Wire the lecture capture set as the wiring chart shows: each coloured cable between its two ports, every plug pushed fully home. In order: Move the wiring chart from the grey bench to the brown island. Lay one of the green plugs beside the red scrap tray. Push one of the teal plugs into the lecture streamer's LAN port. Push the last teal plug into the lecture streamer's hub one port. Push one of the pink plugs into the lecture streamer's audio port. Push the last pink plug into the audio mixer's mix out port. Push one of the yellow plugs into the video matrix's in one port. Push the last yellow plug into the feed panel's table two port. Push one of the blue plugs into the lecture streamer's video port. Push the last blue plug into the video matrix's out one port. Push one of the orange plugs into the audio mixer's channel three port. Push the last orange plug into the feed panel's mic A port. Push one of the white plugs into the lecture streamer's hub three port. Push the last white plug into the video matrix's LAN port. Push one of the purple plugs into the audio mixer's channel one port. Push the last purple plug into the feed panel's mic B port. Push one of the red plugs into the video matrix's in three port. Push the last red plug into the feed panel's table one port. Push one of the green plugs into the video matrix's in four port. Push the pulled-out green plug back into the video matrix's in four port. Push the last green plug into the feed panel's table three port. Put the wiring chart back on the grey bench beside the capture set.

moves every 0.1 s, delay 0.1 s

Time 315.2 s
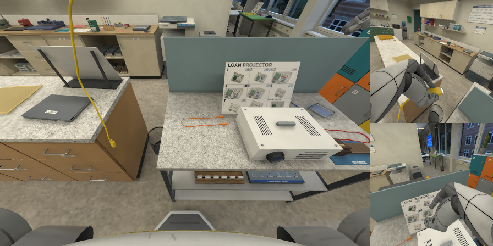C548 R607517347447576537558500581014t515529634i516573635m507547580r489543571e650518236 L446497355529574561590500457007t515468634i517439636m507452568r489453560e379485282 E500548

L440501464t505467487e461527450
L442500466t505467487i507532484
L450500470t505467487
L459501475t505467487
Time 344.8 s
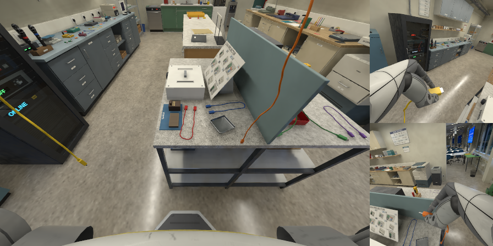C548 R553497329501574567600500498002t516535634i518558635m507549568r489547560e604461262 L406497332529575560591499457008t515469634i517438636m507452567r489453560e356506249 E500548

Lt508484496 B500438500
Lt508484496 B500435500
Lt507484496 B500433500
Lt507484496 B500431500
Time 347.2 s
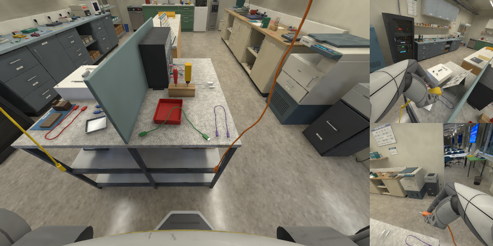C548 R553497329501574567600500498002t516535634i518558635m507549568r489547560e599461262 L405497332529575560591500458008t515469634i517438636m507452567r489453560e352506249 E500548

Lt507484496 B500437500
Lt507484496 B500439500
Lt507484496 B500442500
Lt507484496 B500446500
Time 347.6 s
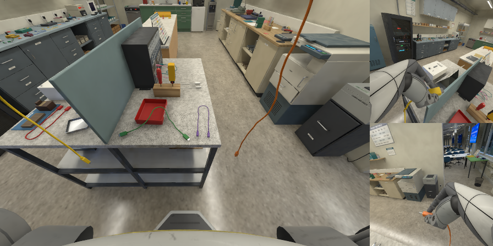C548 R553497329501574567600500498002t516535634i518558635m507549568r489547560e600461262 L405497332529575560591500458008t515469634i517438636m507452567r489453560e352506249 E500548

Lt507484496 B500449500
Lt507484496 B500452500
Lt507484496 B500455500
Lt507484496 B500460500
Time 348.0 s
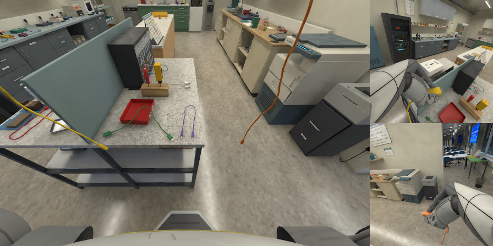C548 R553497329501574567600500498002t516535634i518558635m507549568r489547560e600461262 L405497332529575560591500458008t515469634i517438636m507452567r489453560e353506249 E500548

Lt507484496 B500464500
Lt506484496 B500467500
Lt506484496 B500471500
Lt506484496 B500475499
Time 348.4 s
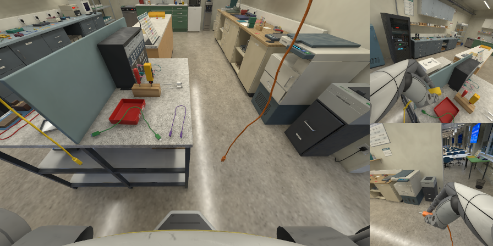C548 R553497329501574567600500498002t516535634i518558635m507549568r489547560e601461262 L405497332529575560591500458008t515469634i517438636m507452567r489453560e354506249 E500548

Lt506484496 B500479499
Lt506484496 B500484500
Lt506484496 B500488500
Lt506484496 B500492500
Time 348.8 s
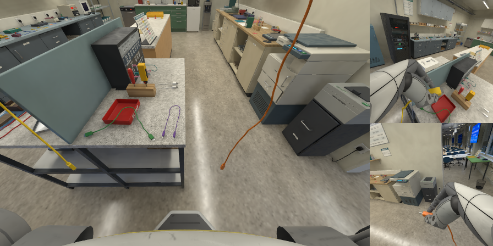C548 R553497329501574567600500498002t516535634i518558635m507549568r489547560e602461262 L405497332528575560591500458008t515469634i517439636m507452567r489453560e354506249 E500548

Lt506484496
Lt506484496 B500497503
Lt506484496 B500494509
Lt506484496 B501489516
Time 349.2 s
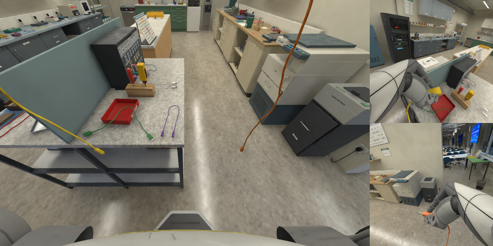C548 R553497329501574567600500498002t516535634i518558635m507549568r489547560e604461262 L405497332529575560591499458008t515469634i517439636m507452567r489453560e356506249 E500548

Lt506484496 B502483523
Lt506484496 B503478530
Lt506484496 B503473537
Lt506484496 B504468543
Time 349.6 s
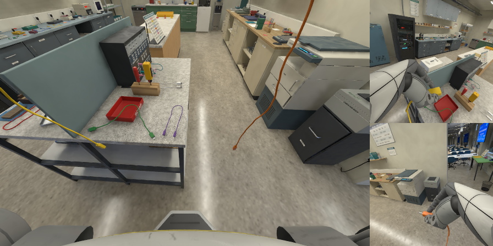C548 R553497329501574567600500498002t516535634i518558635m507549568r489547560e603461261 L406497332529575560591500457008t515469634i517439636m507452567r489453560e355506252 E500548

Lt506484496 B504463549
Lt506484496 B505459555
Lt506484496 B506456560
Lt506484496 B507452565
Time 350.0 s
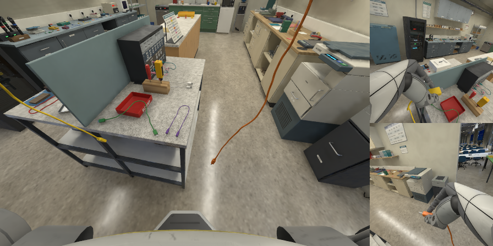C548 R553497329501574567600500498002t516535634i518558635m507549568r489547560e602461260 L406497332529574560591499457008t515469634i517439636m507452567r489453560e355506253 E500548

Lt506481495i504520492m500500501 B508448570
Lt506484496i503516494 B509445575
Lt506481495i503520492 B509443578
Lt506482495i501519492r500500499 B509440581
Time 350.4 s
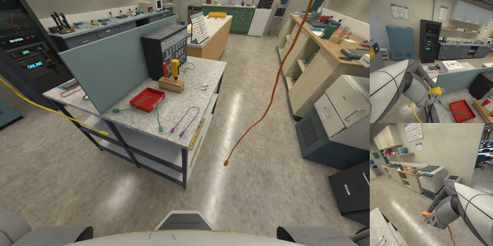C548 R553497329501574567600500498002t516535634i518558635m507549568r489547560e603461262 L406497333529575560591500457008t515469634i518439636m507452568r489453560e356506250 E500548

Lt506484496i503516494 B510438584
Lt506484496i503516494 B510437587
Lt506481494i503519492 B510436588
Lt506478493i503523490r500500501 B511435588
